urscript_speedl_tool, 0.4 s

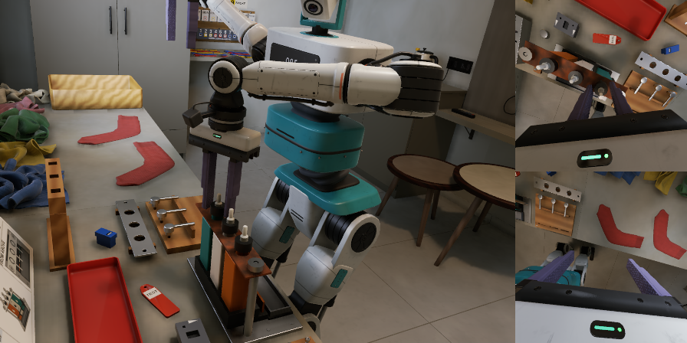R -201 168 1260, 0 100 0, -54 0 84, 128. L -35 408 752, -1 100 0, -86 -1 51, 41. Base. Camera 1362, 4 40 92, 99 -10 0

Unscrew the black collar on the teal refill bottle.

speedl(in_tool([0.000, 0.000, 0.000, 0.00, 0.00, 0.00]), a=5) # right
rq_move(0) # right
speedl(in_tool([0.000, 0.000, 0.000, 0.00, 0.00, 0.01]), a=5) # left
rq_move(254) # left
set_base([0.000, 0.000, 0.000])
